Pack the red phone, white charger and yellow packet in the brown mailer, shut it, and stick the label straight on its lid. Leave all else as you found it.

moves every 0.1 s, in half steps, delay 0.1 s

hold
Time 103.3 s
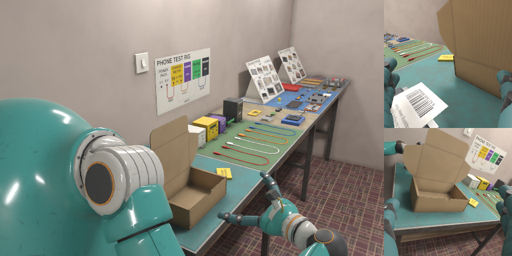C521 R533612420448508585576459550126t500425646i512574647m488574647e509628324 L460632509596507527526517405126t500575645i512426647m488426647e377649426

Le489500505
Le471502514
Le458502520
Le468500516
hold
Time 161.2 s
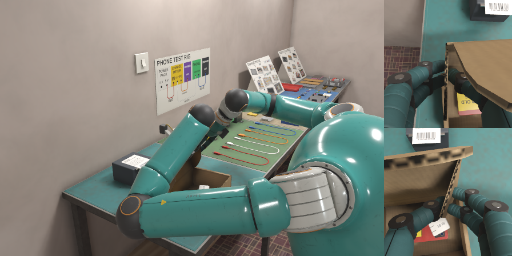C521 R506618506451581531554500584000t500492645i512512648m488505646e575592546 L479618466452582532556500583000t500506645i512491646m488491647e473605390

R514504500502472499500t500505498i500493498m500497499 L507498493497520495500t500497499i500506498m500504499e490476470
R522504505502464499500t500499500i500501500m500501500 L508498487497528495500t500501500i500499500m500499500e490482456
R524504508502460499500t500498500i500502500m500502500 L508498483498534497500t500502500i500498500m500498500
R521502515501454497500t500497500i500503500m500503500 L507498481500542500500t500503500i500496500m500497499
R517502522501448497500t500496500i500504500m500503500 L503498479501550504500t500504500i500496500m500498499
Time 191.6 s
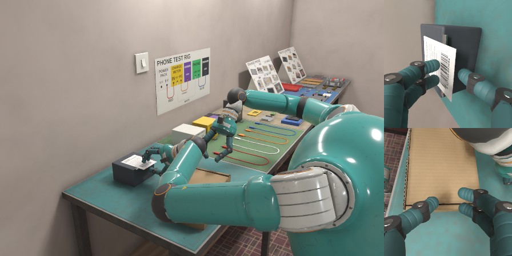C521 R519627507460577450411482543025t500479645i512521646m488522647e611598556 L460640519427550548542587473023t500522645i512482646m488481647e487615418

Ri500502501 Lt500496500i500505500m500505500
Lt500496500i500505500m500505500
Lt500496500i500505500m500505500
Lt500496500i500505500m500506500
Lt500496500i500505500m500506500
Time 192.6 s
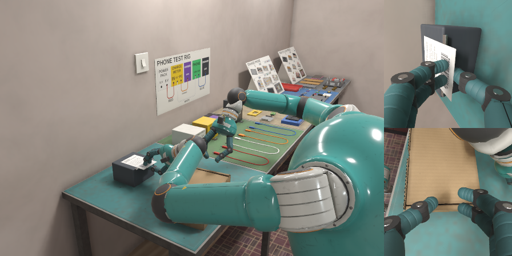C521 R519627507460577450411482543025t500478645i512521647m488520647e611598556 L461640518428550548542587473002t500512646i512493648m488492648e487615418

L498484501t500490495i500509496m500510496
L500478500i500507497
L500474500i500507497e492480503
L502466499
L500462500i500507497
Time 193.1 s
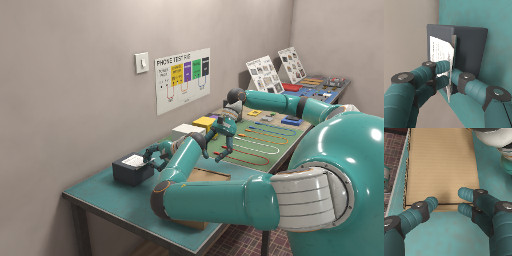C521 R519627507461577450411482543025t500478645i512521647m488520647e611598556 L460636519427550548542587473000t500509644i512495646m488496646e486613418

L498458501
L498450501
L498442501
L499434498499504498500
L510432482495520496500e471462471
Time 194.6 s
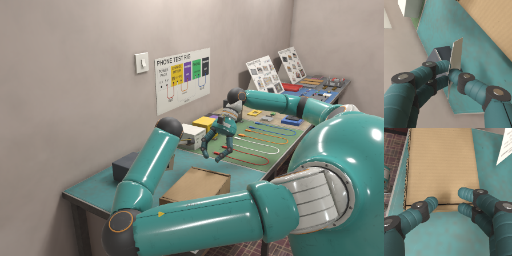C521 R519627507460577450411482543025t500478645i512521647m488520647e611598556 L479614482490563577507577437000t500509644i512495646m488496646e471601368

L574498478516554495500
L572516489516552495500
L562536493516548495500
L538542497511532495500
L516538499506516498500
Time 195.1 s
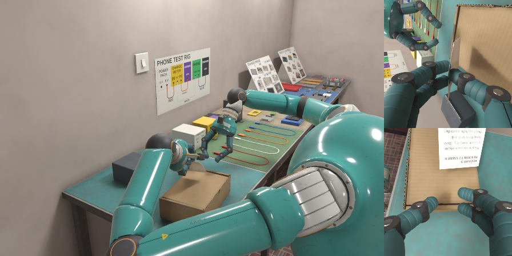C521 R519627507460577450411482543025t500478645i512521647m488520647e611598556 L499617476531552579481585451000t500509644i512495646m488496646e475608359

L504522499
hold
L500502500
hold
R499502498 L499502498
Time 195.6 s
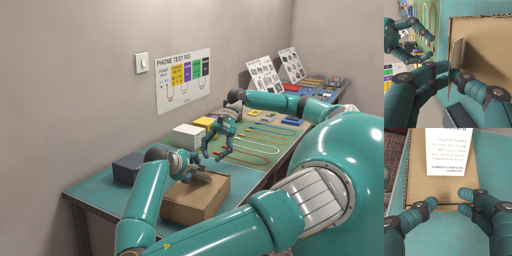C521 R519627507460577450411482543025t500478645i512521647m488520647e611598556 L501622476537550578479587455000t500509644i512495646m488496646e476613358

R493504486 L497510492
R484508472 L495522484498502501500
R479512464 L494528483496502501500
R478514459 L495530484492500503500
R478514459 L496530491489500505500
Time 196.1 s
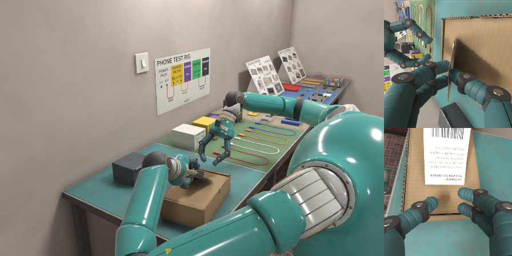C521 R516629502461577450411482543025t500478645i512521647m488521647e607600555 L500626473538551577478586454000t500509644i512495646m488496646e477614356

R479516461 L498528494487500506500
R481516467 L499524498486500507500
R484518472 L500522500484500508500
R487520477 L499518503484500508500
R492518481 L501516502486500507500
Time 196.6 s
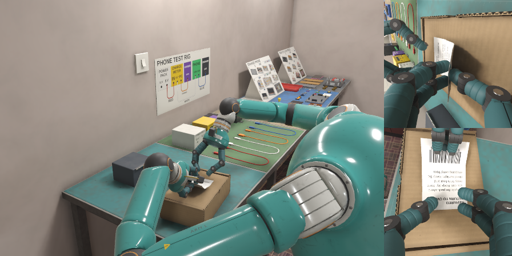C521 R510633493461577450411482543025t500478645i512521647m488521647e598604553 L500633472534563570473578444000t500509644i512495646m488496646e476612357

R494516487 L500510500
R495516489
R496516493
R499514498
R501514502
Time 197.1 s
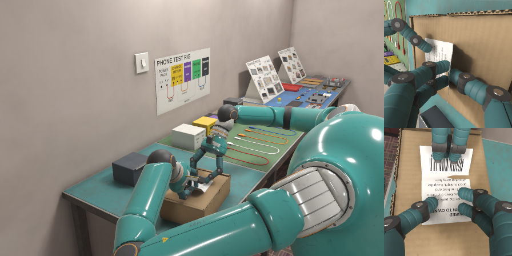C521 R508637489460577450411482543025t500478645i512521647m488520646e595607552 L500636472532568566471573439000t500509644i512496646m488496646e475611360

R501518502t500499501
hold
hold
R498506501
R497496495t500498502
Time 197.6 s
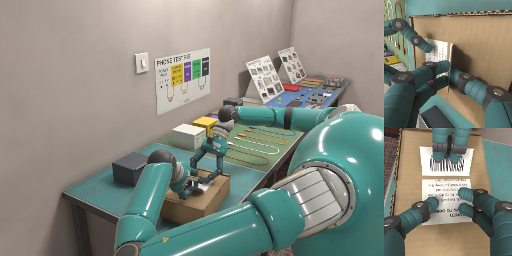C521 R509637489460577450412482543024t500479645i512521647m488521646e596608552 L500636472532568566471573439000t500509644i512496646m488496646e475611360

R489494479502500499500m500500501 Lt500494498m500508496
R483494466
R487504473t500500499
R494512487
R498512497m500500499
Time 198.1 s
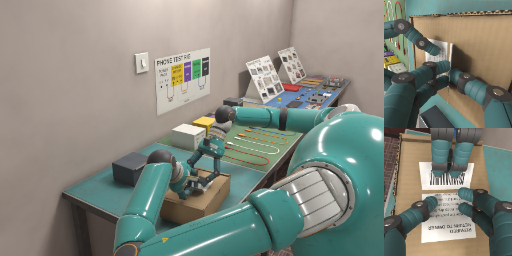C521 R506637484461578451411482543026t500477646i512521647m488521647e590608550 L500636471532568566471573439000t500509644i512496646m488496646e475611360

R499512498
R500512500m500499500
Rm500499500
Ri500499500
Rt500502500i500497499m500497499
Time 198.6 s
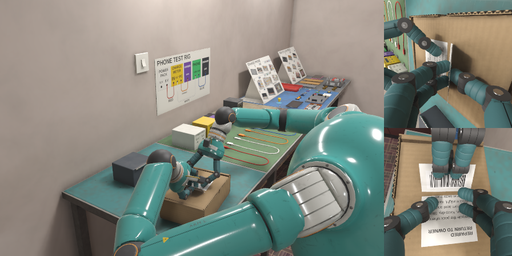C521 R506637483460577451411482543025t500479645i512520647m488522646e590609550 L500636472532568566471573439000t500509644i512496646m488496646e475611360

Rt500503500 Lt500495498i500504498m500506497
Ri500497499 L501498502t500498499i500502499m500502499
L501494502t500501500i500499500m500499500
Ri500499500 L500492500t500502500i500498500m500498500
Rt500499500i500501500m500498500 L499490498t500503500i500496500m500496500
L498490497t500504500i500495500m500495500e496486498
Ri500502501m500499501 L497492495t500505499i500492500m500491500
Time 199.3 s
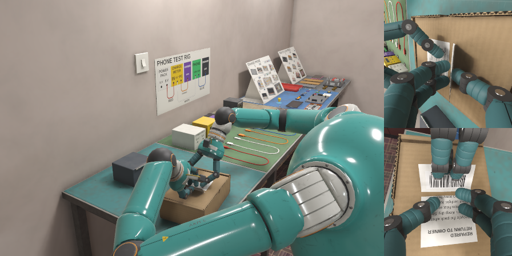C521 R506637483460577450411482543021t500481644i512518646m488521646e590609550 L500635472532568566471573439002t500513645i512494646m488494646e475610360

Rt500498501 L495492492t500504500i500493501
Rt500499501 L492494488t500503499
L491494487i500497501
L491494487
L491496487498500501500t500497498
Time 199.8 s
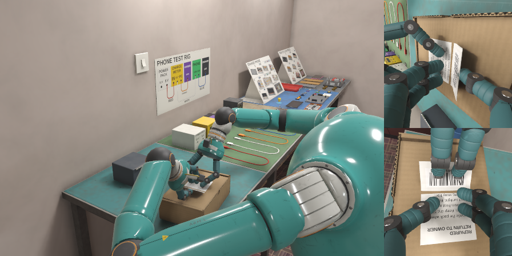C521 R505637482460577450411481543022t500481645i512520647m488521646e590609550 L499634470532568566471574439019t500522646i512486646m488486646e475609358

L491496487
Rt500498501 Lt500495498
Ri500501500 L495496492
Lt500495498
hold
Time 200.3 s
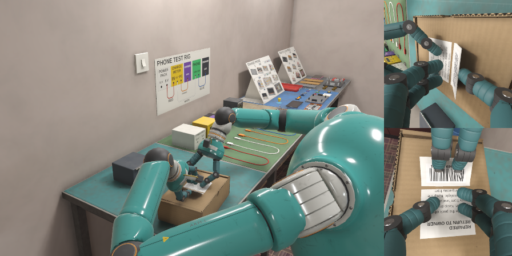C521 R505637482460577450411481542022t500481645i512520647m488520646e590609550 L498633468532568566471573439018t500521646i512486647m488486646e475608357

Lt500495499
L494498494
L494500494
L494502494
L494502494
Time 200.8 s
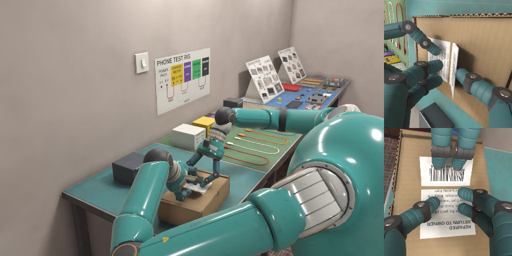C521 R505637482460577450411481542022t500481645i512521647m488521646e590609550 L498633468532568566470573439015t500518645i512486647m488486646e475608356

hold
hold
L496498498t500499499
hold
hold
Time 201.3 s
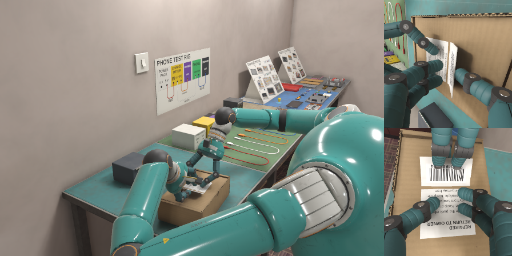C521 R505637482460577450411481542022t500481645i512521647m488521646e590609550 L498634467532568566471573439015t500517645i512486647m488486646e475608355

L495500496
Lt500500499
L496500493
Lt500501500
L496500498t500499501
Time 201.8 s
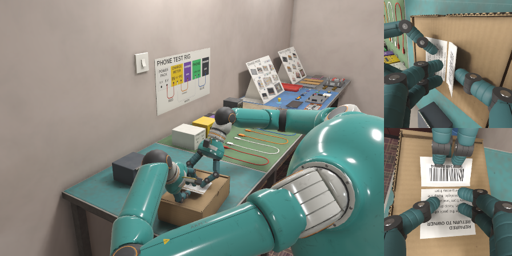C521 R505637482460577450411481542022t500481645i512521647m488520646e590609550 L497634466532568566470573438015t500517644i512486647m488486646e475608355

hold
hold
hold
hold
hold
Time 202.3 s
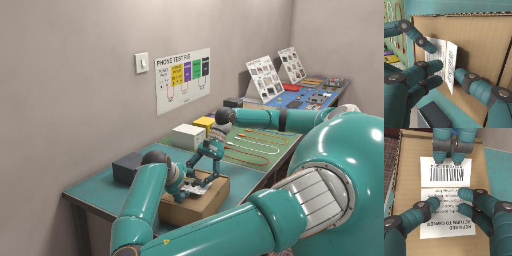C521 R505637482460577450411481542022t500481645i512521647m488521646e590609550 L497634466532568566470573438014t500517645i512486647m488486646e475607354

hold
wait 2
R500502500 L491496487
R497496495 L483490470
R494492487 L480486458
R491492482t500498500m500501500 L477480450
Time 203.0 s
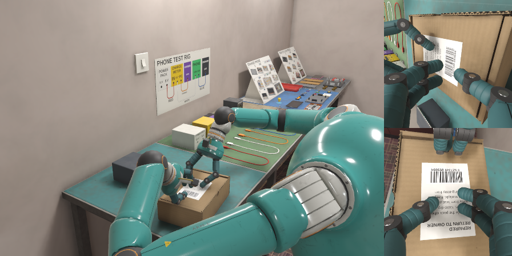C521 R505637482460577451411482543024t500479645i512521647m488520647e589609549 L495633463532568566470573438014t500516645i512486647m488486646e476606351

R491494479t500499500 L473472444
R492496484 L476474451
L489486476
hold
hold
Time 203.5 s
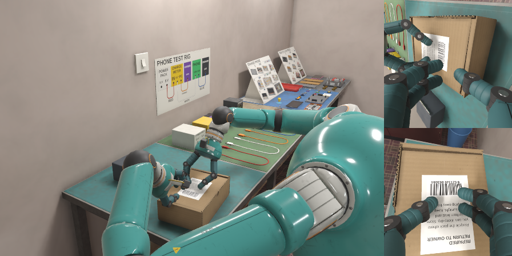C521 R503635478461578451411482543025t500478646i512521647m488521647e585608548 L490627451532568566471573438014t500516645i512486647m488486646e480600339

L498502501
hold
hold
R497500492 L494492487
R495502484 L488482474
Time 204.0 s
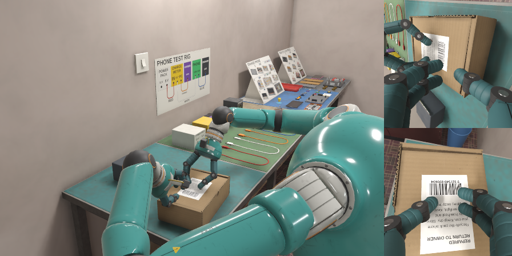C521 R503635478460578451411482543025t500478646i512521647m488521647e585608548 L489627451532568566471573438014t500516645i512486647m488486646e480600339

R489502476 L483474459
R487506473 L479470449
R490510473 L475466443
R492514481 L473464444
R495512489 L478470455
